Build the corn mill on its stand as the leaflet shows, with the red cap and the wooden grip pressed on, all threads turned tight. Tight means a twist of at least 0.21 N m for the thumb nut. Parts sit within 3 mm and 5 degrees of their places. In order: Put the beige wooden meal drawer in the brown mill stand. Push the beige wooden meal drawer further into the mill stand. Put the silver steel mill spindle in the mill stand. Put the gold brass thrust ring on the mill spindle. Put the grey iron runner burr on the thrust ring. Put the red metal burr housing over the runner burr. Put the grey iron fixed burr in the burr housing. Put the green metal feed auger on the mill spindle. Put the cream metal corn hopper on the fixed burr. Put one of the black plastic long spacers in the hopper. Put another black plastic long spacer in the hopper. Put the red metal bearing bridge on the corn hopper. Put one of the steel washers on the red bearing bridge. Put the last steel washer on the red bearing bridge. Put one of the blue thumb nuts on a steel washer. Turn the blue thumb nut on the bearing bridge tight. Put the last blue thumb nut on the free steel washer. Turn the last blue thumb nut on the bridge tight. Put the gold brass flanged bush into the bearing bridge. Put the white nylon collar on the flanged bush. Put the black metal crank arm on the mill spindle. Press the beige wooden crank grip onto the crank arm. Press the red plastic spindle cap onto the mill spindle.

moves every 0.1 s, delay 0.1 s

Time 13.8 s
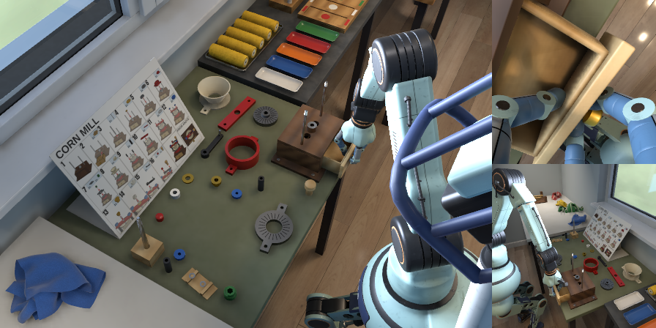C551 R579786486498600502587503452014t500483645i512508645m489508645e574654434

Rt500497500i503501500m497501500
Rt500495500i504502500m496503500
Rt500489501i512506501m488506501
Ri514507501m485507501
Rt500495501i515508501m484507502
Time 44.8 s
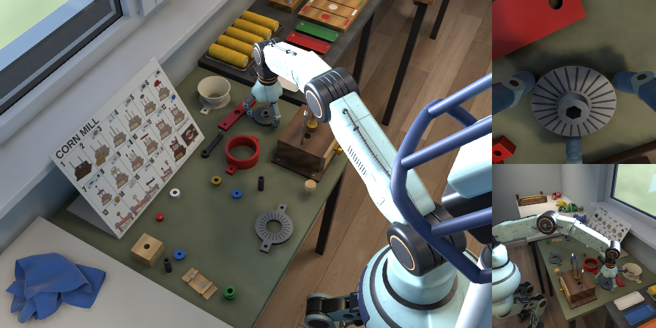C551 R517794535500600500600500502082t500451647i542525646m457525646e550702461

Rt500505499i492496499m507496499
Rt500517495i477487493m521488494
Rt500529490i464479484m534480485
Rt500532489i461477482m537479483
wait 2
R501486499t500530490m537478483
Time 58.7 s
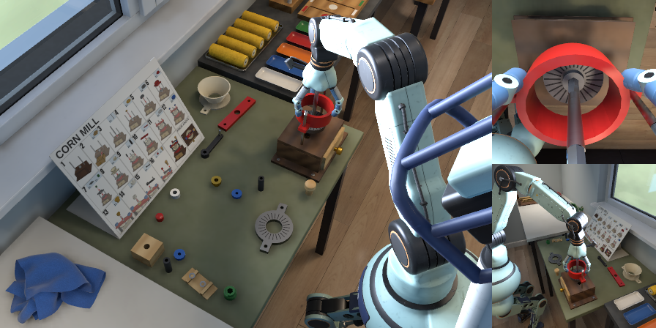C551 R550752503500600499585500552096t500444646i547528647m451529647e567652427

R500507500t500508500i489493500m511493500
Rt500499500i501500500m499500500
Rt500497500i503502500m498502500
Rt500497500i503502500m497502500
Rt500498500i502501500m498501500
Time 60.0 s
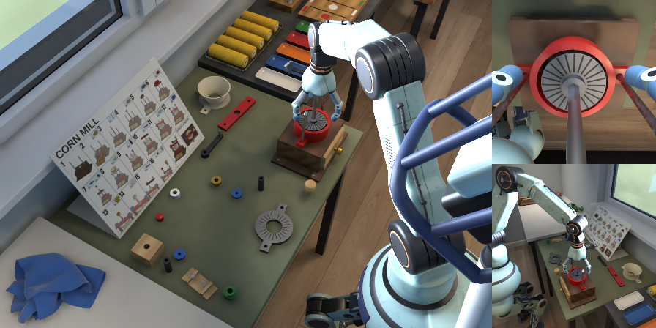C551 R550756503500600500585500552104t500440647i552530647m448530647e567653429

R497476496
R484483483500499500500
R471498469
R464511462500498500500
R464520460500498500500
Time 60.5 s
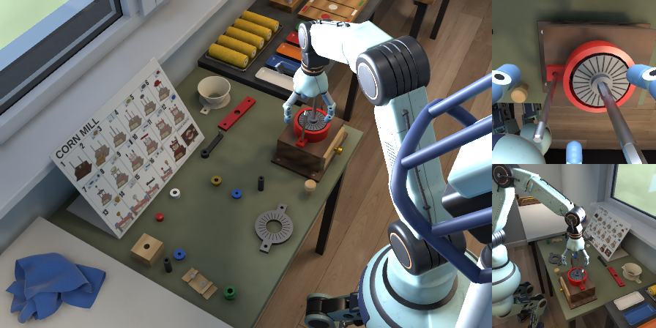C551 R544750496500600500585500553108t500438647i553531647m447531647e566650421

R466523459500498500500
R468525456499497500500
R474524453499497501500
R480524451500497501500
R486524449500497501500
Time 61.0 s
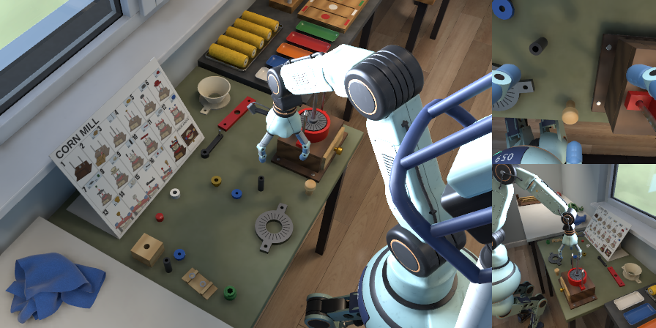C551 R525764469501600500582499558108t500438647i553531647m447531647e560648412

R490524446499497500500
R495523446499497500500
R498523448
R499522453499498501500
R499521461
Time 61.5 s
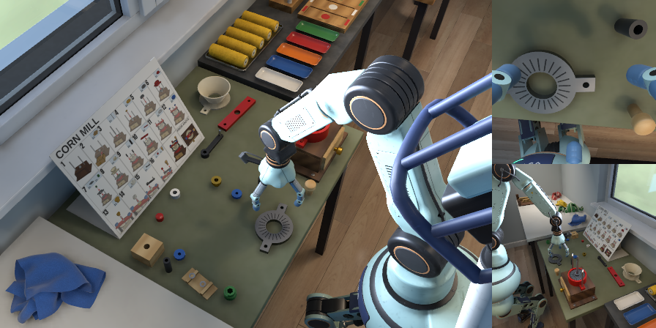C551 R522777440501600501579499562108t500438647i553531647m447531647e559646403

R500519474499499500500
R500516486
R500509494
hold
hold
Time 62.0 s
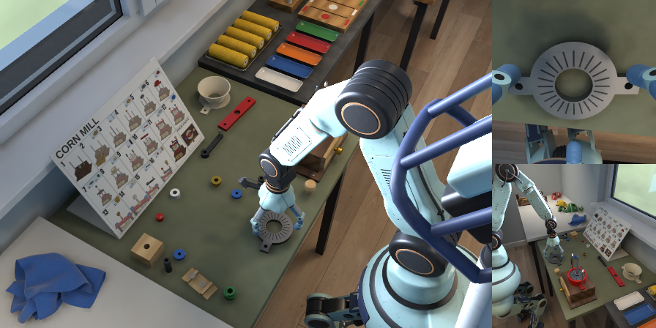C551 R522785430501600500578499563108t500438647i553531647m447531647e555648401

hold
R499507501
R499515501500499501500
R500518501
R500517500
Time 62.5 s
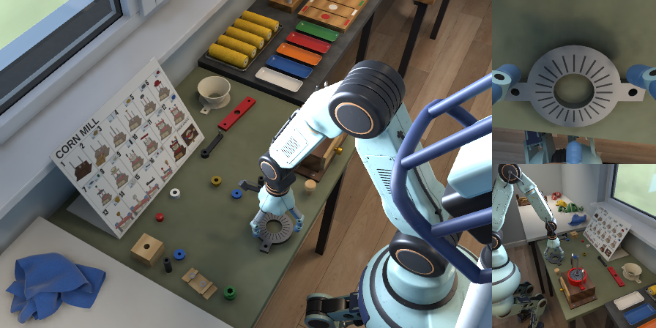C551 R522789430500600499577500563108t500438647i553531647m447531647e552649403

R500514500
R500510500
hold
R500501500
hold
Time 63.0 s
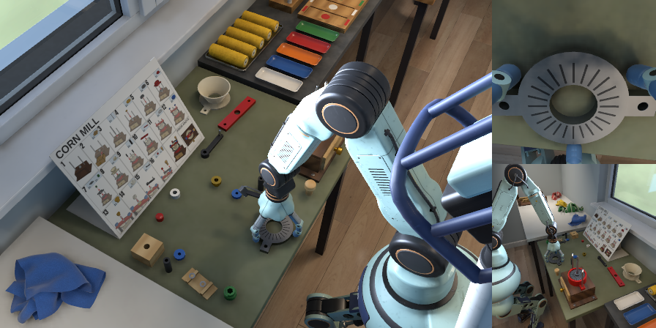C551 R522794430500600500577500563108t500438647i553531647m447531647e548653406

Rt500513500i491494500m510494500
hold
Ri491494500m510494500
Rt500502500i496498500
Rt500516499i479488497m524485497
Rt500529495i464479490m540476490
Rt500532493i461477488m543475487
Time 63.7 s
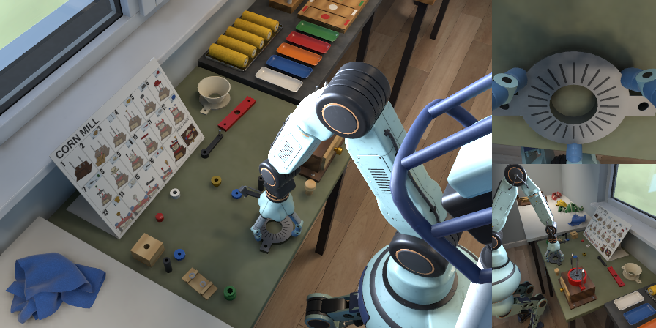C551 R522794430500600500577500563096t500445647i547527647m450529647e548653406

Ri462478488
hold
Rt500531494m540474488
hold
R500492501
R501479501
R508466507500501500500
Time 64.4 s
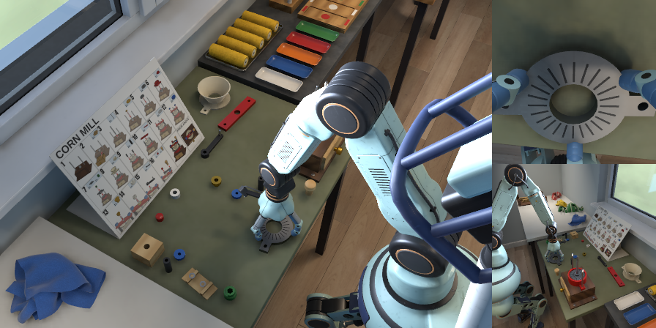C551 R522794430500600499577500563092t500446646i545527647m452529647e548652406

R520456516
R529455525500502500500
R535457530
R537460532500502499500
R535461533501503499500
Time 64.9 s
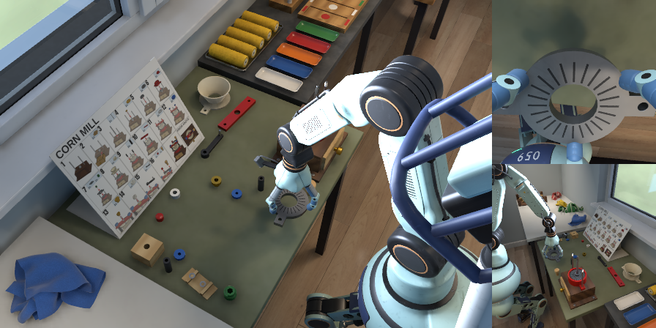C551 R533773440499600499579501562092t500446646i545527647m452529647e566642398

R533460536501503499500i463477488m540473487
R530460537500502499500
R524459539500502499500
R519457541501503499500
R514455542501503499500
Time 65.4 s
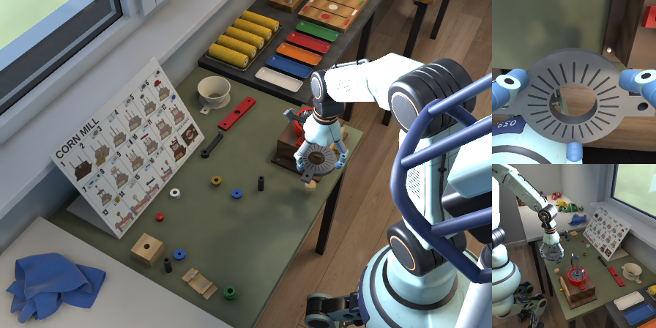C551 R549752459499600499581501558092t500446646i545527647m452528647e574639394

R508456543500503499500
R503457546
R498462547500502499500
R495468550501502499500
R494476553501502500500
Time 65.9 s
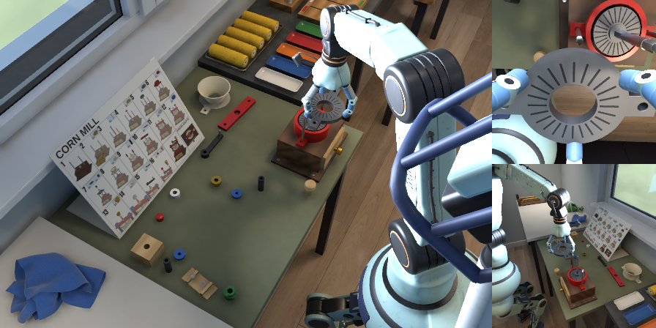C551 R553731481500600499584501554092t500446646i545527647m452528647e573641404

R496495544
R498520527501501500500
R499531511
R499529502
R499517499i463476488m539472487
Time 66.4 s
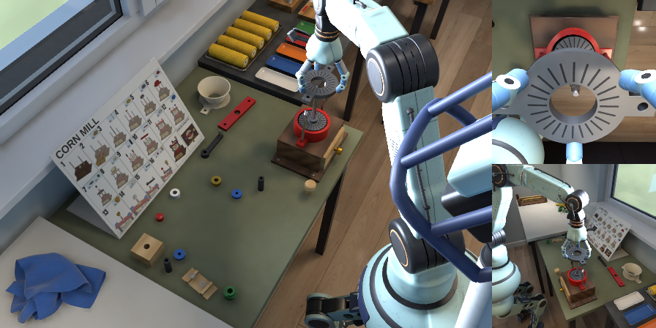C551 R551731503501600499586500552092t500446646i545527647m452528647e570648422

R500506499
hold
hold
hold
R500499500
R500501500500499501500
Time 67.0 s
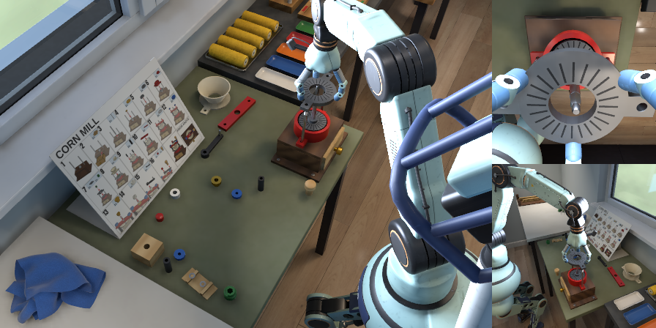C551 R550736503500600500586500552092t500446646i545527647m451527647e569649423

R500503499i465476489
R501503499500499500500
R501503499
R500503500
R500502500
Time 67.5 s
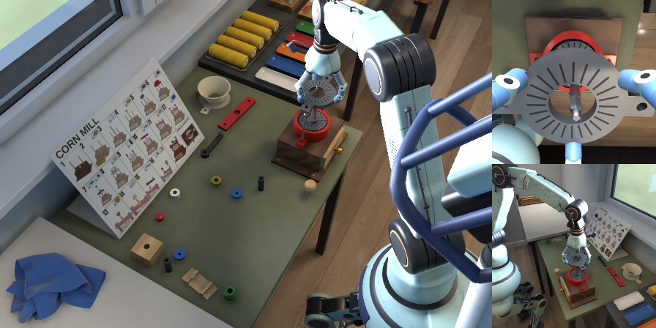C551 R550739503500600500585500553092t500446646i545526647m452527647e569649423

hold
hold
hold
hold
R500503500
R500509500499500500500
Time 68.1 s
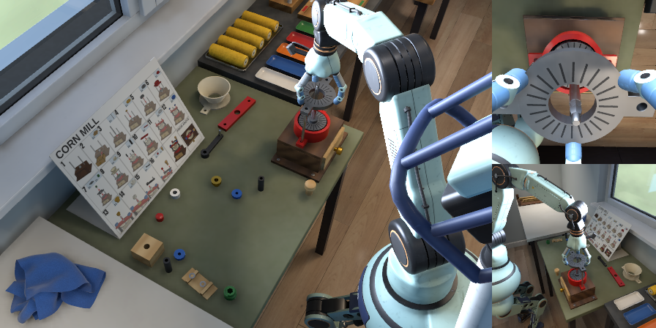C551 R550740503500600500585500553092t500446646i545526647m452527647e569649423

R500514500
R500518500
R500521499
R500522499
R500518500t500532494i465475489
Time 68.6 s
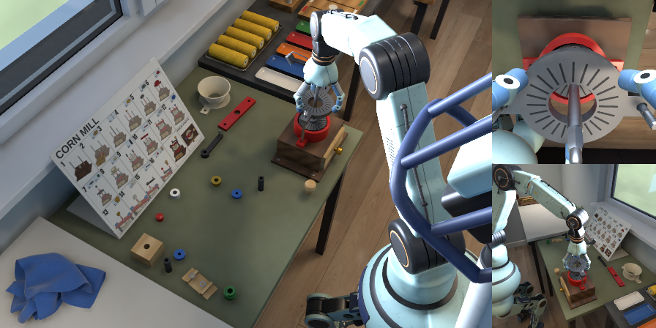C551 R550748503500600499585501553092t500446646i545526647m452527647e568652427

R500513500t500525497i473481494m531479493
R500506499t500509500i491493500m511493500
Rt500499500i501501500m499500500
Rt500497500i502502500m497502500
Rt500495500i504503500m496502500
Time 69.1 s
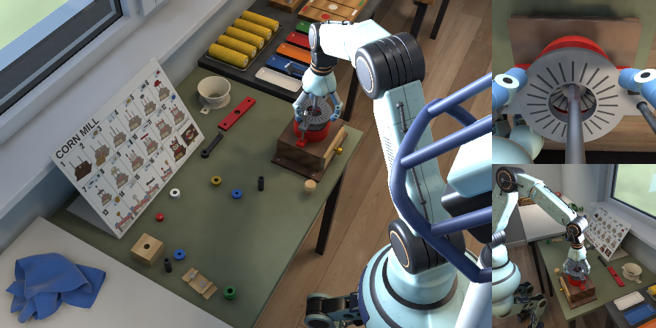C551 R550756503500600499585501553095t500444647i547526647m451528647e567653429

Ri505503500m497502500
Rm499501500
hold
hold
hold
R500486500t500515500i491495500m509495500
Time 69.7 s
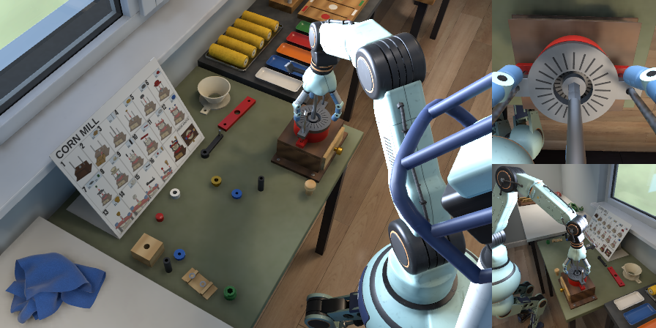C551 R550756503500600499585501553104t500439647i551530647m448530647e567653429

R500469500
R500453500i491495500m509495500
R499444498i490494500m510495500
R495443488t500504500i490494500m510494500
R488449476t500511500i490494500m510494500
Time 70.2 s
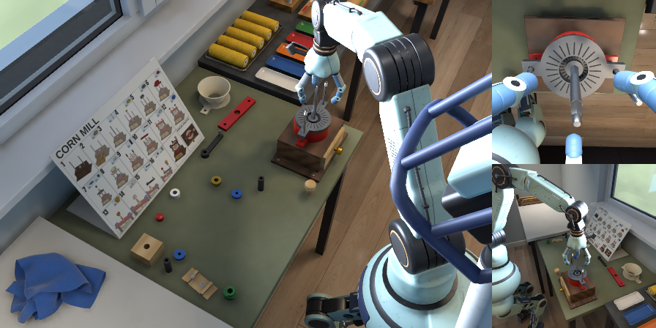C551 R550740503500600499585501553081t500454647i542525647m457525647e569649423

R480472461t500512500i489493500m511494500
R475495449t500512499i490494499m511494499
R473512445t500506499i494497499m505497499
R474521445t500505500i496498500m505497500
R475525448t500503500i495497499m504497499
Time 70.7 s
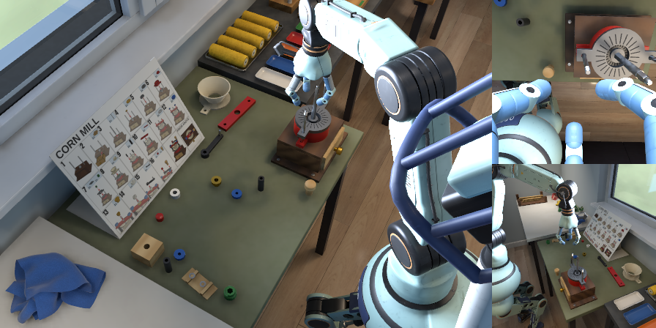C551 R540726480500600500585500553047t500468646i527515647m473516647e571642403

R475527448t500511497i485491494m515491494
R475527448t500504499i494496498m506497498
R475526448500501501500t500499501i503502501m498501501
R474527448
R475527449
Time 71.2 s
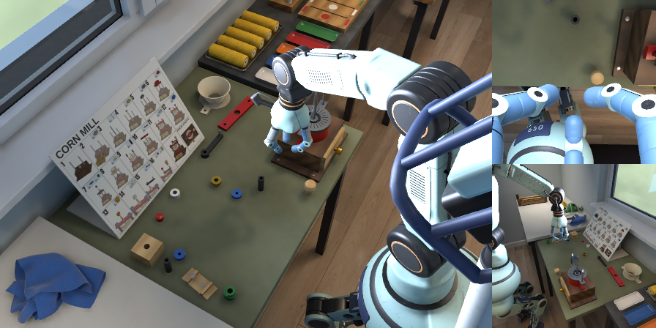C551 R528739454501600500585500553027t500476645i517510644m482510643e574639390

R475527449
R474527447
R474526448
R474527448
R475527449
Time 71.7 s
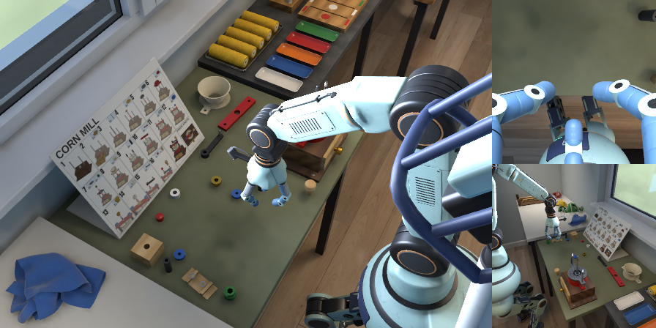C551 R513755423501600501585499552041t500471647i524514647m476514646e572639388

R474527448499501500500
R474527448
R474528448
R476527453
R480525460
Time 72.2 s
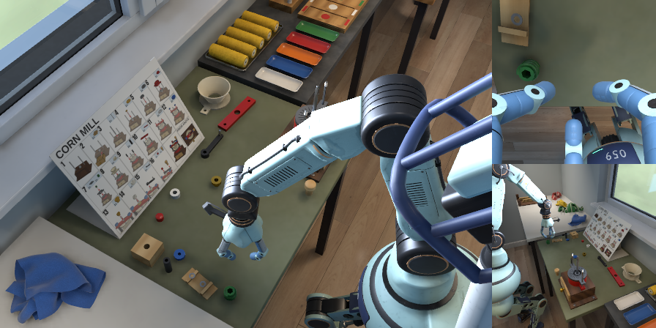C551 R500770395501600501586498552041t500471647i525514647m476514646e558644387

R486522473
R492518485
R496511494
hold
hold
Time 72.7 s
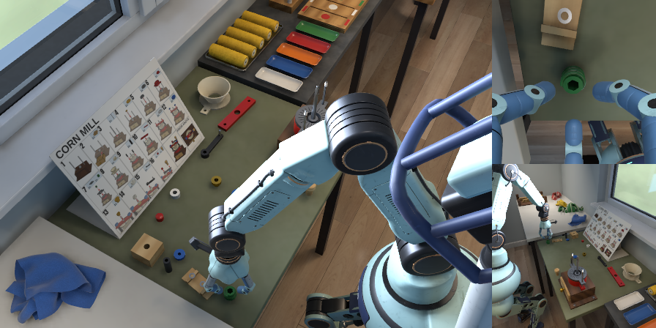C551 R493780382501600501586499552041t500471647i525514647m476514646e547650384

hold
hold
R500508500
R500517500
R500520501
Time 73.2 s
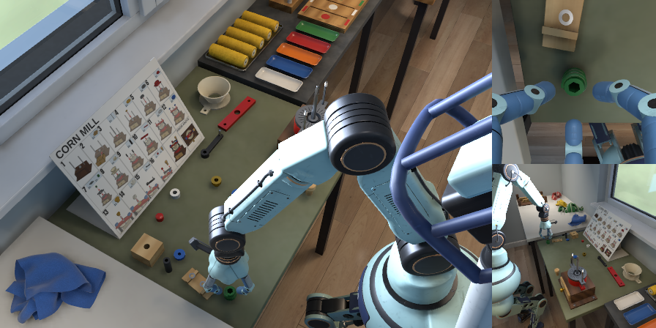C551 R493782382501600500586499552041t500471647i525514647m476514646e546651384

R500520501
R500515500
R501511500
hold
R500502500
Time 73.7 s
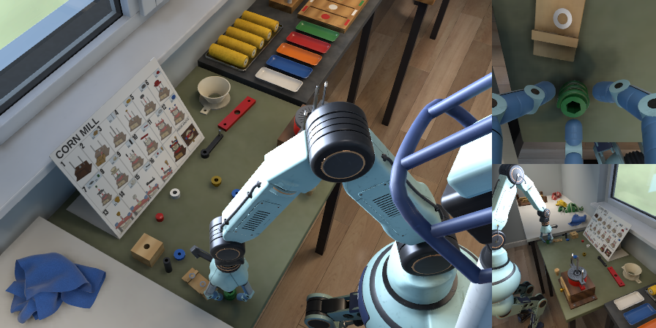C551 R493791382501600500586499552041t500471647i525514647m476514646e539655384

hold
Rt500512500i490494500m510495500
hold
Rt500511500i490494500m510495500
Rt500502497i496497497m504498497
Rt500508495i489493493m511493493
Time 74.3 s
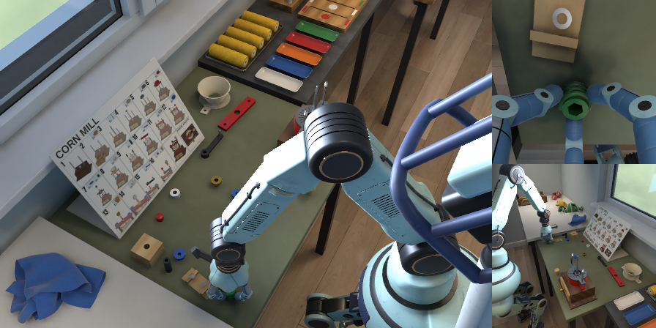C551 R493791382501600500586499552027t500479648i519511648m481511648e539655384

Rt500513492i482489488m518490489
Rm517491490
Ri483491490m516492491
Ri483491491
hold
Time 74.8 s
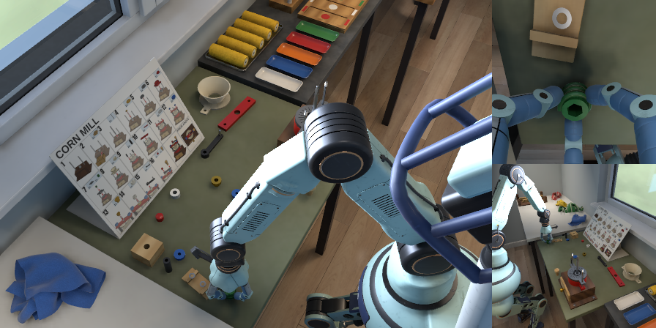C551 R493791382501600500586499552025t500480646i518510646m482510645e539655384

hold
R501486501500501500500
R503472505
R510466520
R517465536500501500500
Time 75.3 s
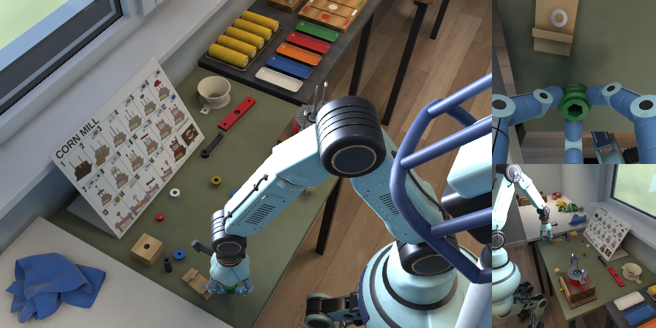C551 R494783384500600500586499551025t500480646i518510646m482510645e544652384

R521469545
R523474548500501500500
R524476550500502499500
R524476550501502499500
R525475552501502499500
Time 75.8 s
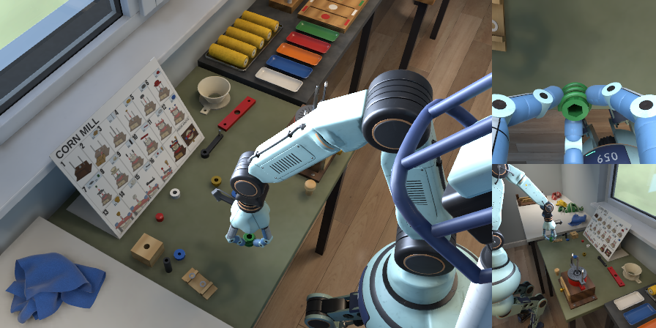C551 R506768409500600499587501549025t500480646i518510646m482510645e561643390

R525475552501502499500
R524476551501502499500
R524476551501502499500
R524476551501502499500
R524475552501502499500
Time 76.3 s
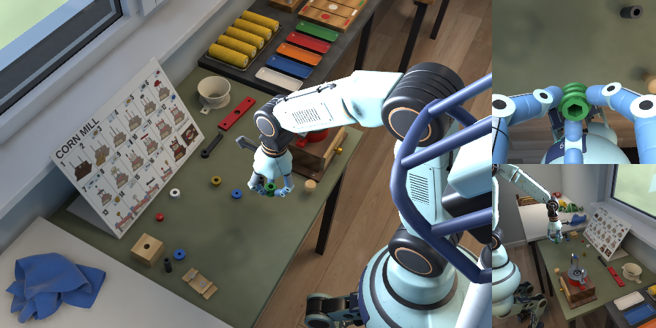C551 R518756434500600499589501546025t500480646i518511646m482510645e571640391

R525476551501502499500
R525476552501502499500
R524475552501502499500
R524476551501502499500
R524476551501502500500
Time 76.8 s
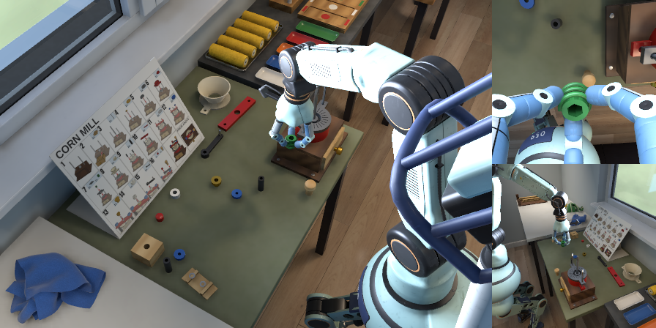C551 R532740464500600499591501542025t500480646i518510646m482510645e571640396

R525476552501502500500
R525476552501502499500
R524476551
R522479546501501499500
R519485539
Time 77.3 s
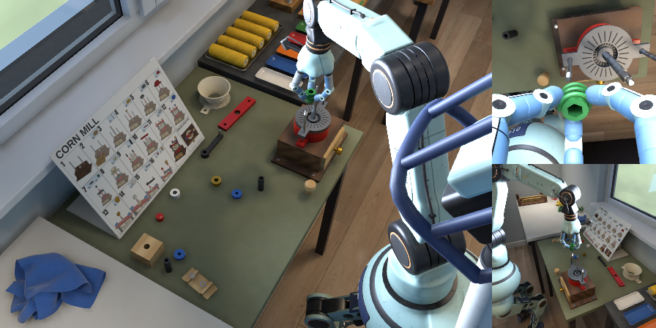C551 R545727492500600500592501539025t500480646i518510646m482510645e570644410

R514494528501501500500
R509503518i483490491m517493492
R504504509
hold
hold
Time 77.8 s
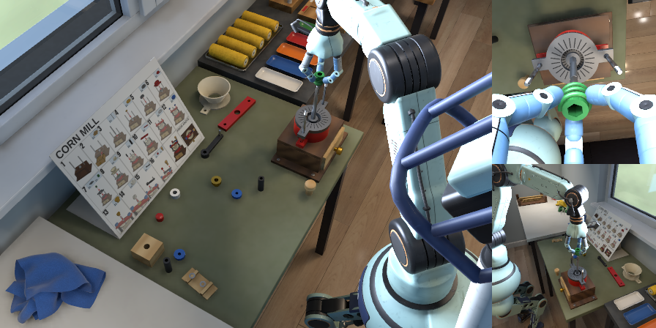C551 R550725504500600500592500538025t500480646i518510646m483510645e570648421

hold
R500504499
R499508499
R499511499500500499500
R500514499500499499500
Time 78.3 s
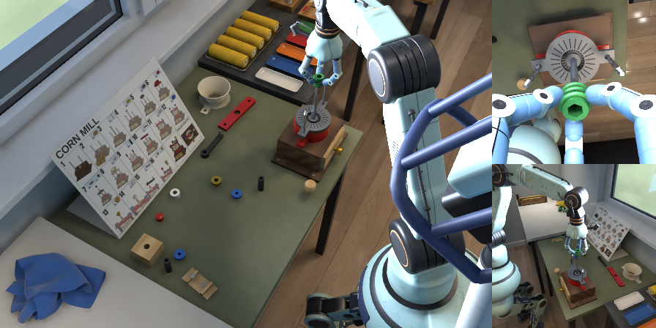C551 R550727503500600501592500538025t500480646i518510646m483510645e570648421

R500516498
R500517498
R500518498
R500520499
R500527499m516491491
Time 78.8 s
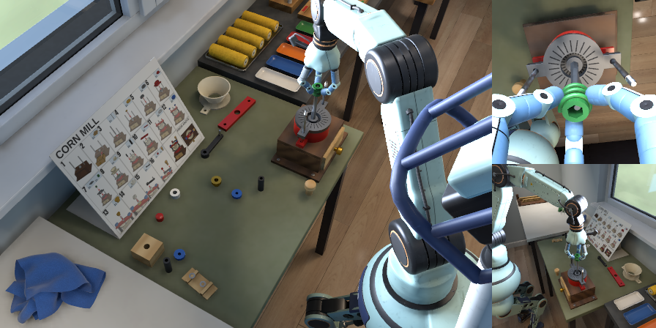C551 R550735503500600501592499539025t500480645i518510645m483510645e569648421

R500534500
R500533500
R500524500t500508497m510495496
R500517499i492495496m507497498
R500515500m506497498
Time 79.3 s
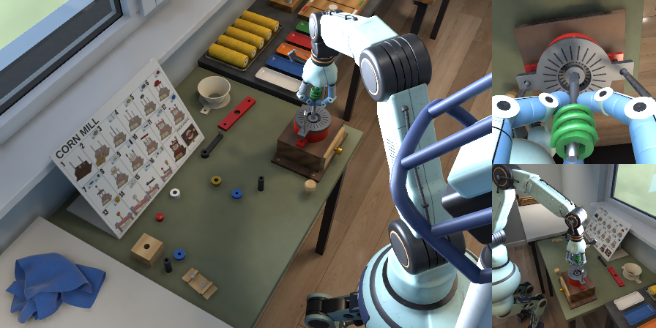C551 R550748502500600501592499539006t500487642i510506641m492504640e568650425

R500514500t500507497i492494496
R500513500
R500514500
R500515500t500505498i494495497m505498498
R500511500t500502499i498498499m502499499
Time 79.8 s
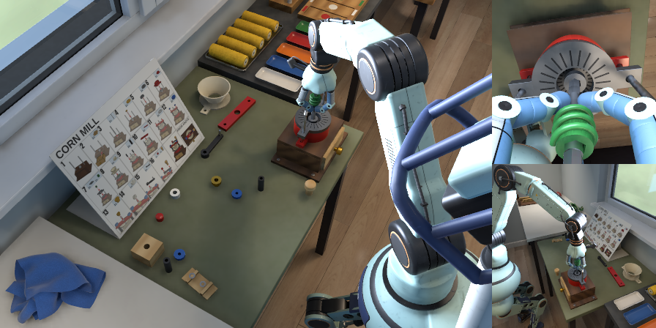C551 R550754502500600501592499539006t500488643i510507642m492504641e567652427

Rt500499500i501500500m499501500
Rt500496500i502501500m497502500
Rt500495500i504502500m496503500
R500501500t500490502i508504502m490506503
Rt500491503i510505504m490506505
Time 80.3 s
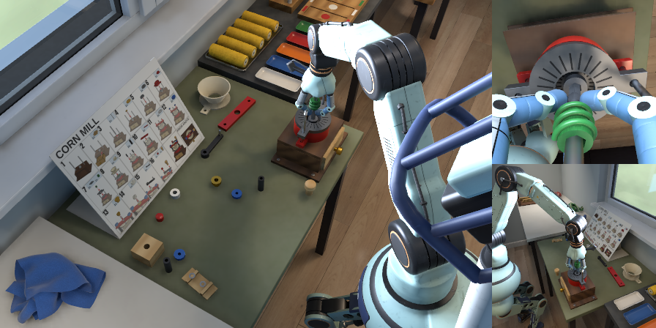C551 R550756502500600500592499539014t500483643i513509642m489506641e567653428

Rt500493503m491506505
Rt500496502
Rm497502501
hold
Rt500499500
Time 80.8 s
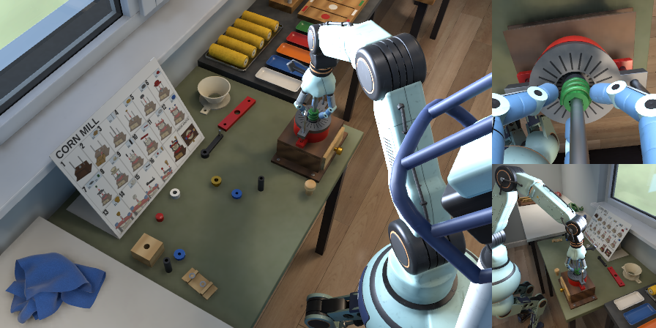C551 R550756502500600500592499539035t500474646i522513646m478513646e567653428

hold
R500498500i501500500
R500489500
R500478500t500493500i506503500m494504500
R500465500t500482500i516509500m484510500
R500457500t500471500i526515500m474515500
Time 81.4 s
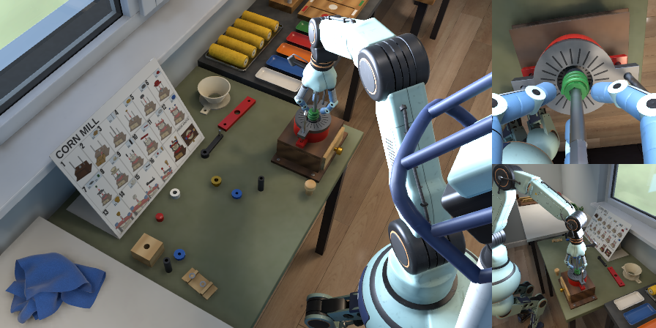C551 R550751502500600501592499539038t500473646i523513646m477513646e568651426

R500458500t500466500i530518500m470517500
R500464500499500499500i523513500m477513500
R500473500
R500482501499500500500
R500491501
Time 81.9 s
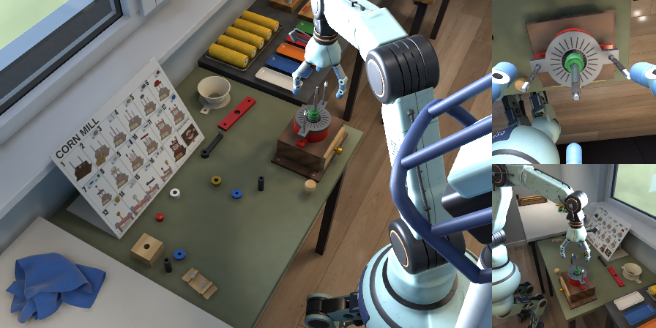C551 R550730502501600500592499539115t500434647i557533647m443533647e570648421

R500498500
hold
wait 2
B501497500
B502492500
B503486500
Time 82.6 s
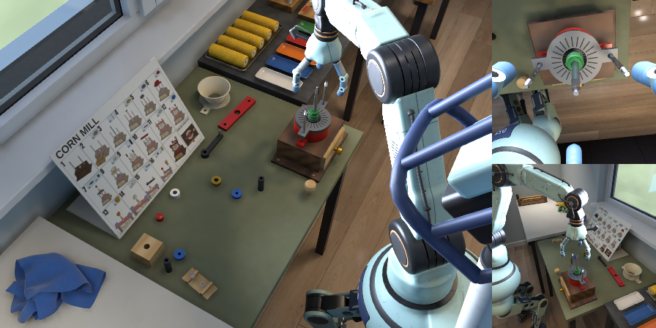C551 R550728502501600500592499539117t500433646i558533647m442533647e570648421

B505481499
B506477499
B507474499
B508470499
B508467499
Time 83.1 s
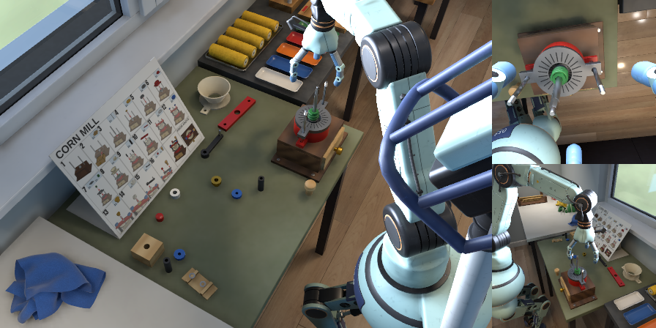C551 R549728514501600500592499539117t500433646i558533647m442533647e568648432

B509465500
B509464500
B509465499
B509465499
B509467499
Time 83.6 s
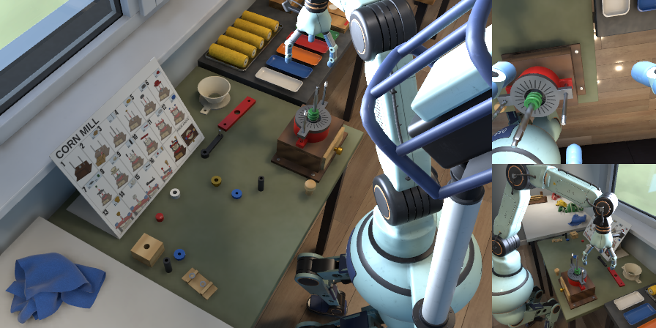C551 R546729533501600500592499539117t500433646i558533647m442533647e566648452

B508469499
B507473499
B506476499
B505481500
B503486500
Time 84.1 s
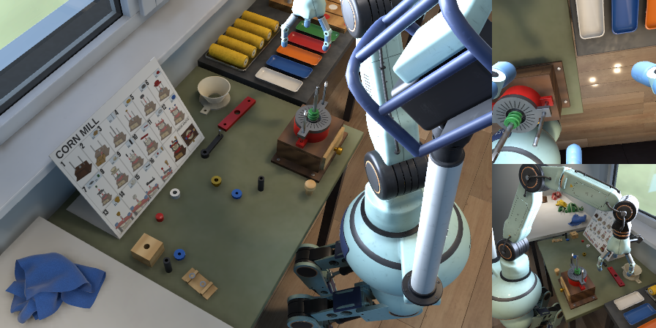C551 R544729550501600500592499538117t500433646i558533647m442533647e563648468

B502492500
hold
hold
hold
hold
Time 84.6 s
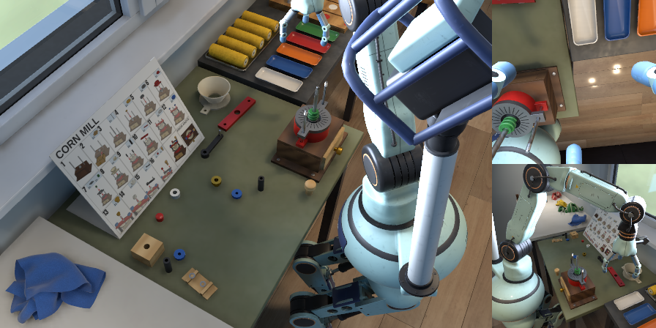C551 R543729554501600500592499538117t500433646i558533647m442533647e563648472

hold
hold
hold
R500487500
R496478500500502500500
